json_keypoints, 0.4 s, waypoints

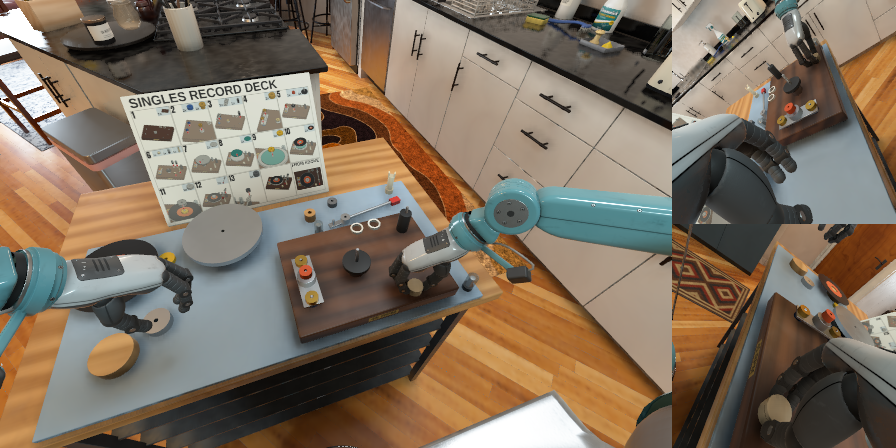R 366 -255 64, -3 -2 -100, 34 94 -3, 19, tips 15 31 123, 24 66 124, 5 64 124. L 387 151 172, 1 0 -100, -42 91 0, 34, tips 15 -22 124, 24 -71 125, 6 -71 125. Base. Head -18 49. Camera 142 -24 562, 63 -20 -75, -30 -95 0
{"right": {"points": [370.1, -252.5, 184.3, 359.6, -273.7, 65.0, 373.1, -236.8, 63.8], "thumb": [14.8, 30.6, 123.2], "index": [24.2, 65.6, 124.3], "middle": [4.9, 64.1, 123.6]}, "left": {"points": [385.8, 151.0, 292.1, 375.3, 175.8, 172.1, 398.1, 127.0, 172.1], "thumb": [15.2, -22.5, 123.9], "index": [24.3, -71.5, 125.1], "middle": [6.2, -71.3, 125.1]}, "base": [0.0, 0.0, 0.000], "head": [-0.310, 0.848]}

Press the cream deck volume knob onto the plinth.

{"right": {"points": [369.5, -254.5, 190.3, 361.6, -268.5, 70.8, 369.9, -245.8, 70.0], "thumb": [19.2, 61.4, 109.8], "index": [21.5, 49.1, 119.1], "middle": [5.4, 50.8, 118.2]}, "left": {"points": [386.2, 150.1, 291.7, 375.9, 175.4, 171.8, 399.0, 126.5, 171.7], "thumb": [15.4, -22.3, 123.9]}, "base": [0.0, 0.7, 0.000]}
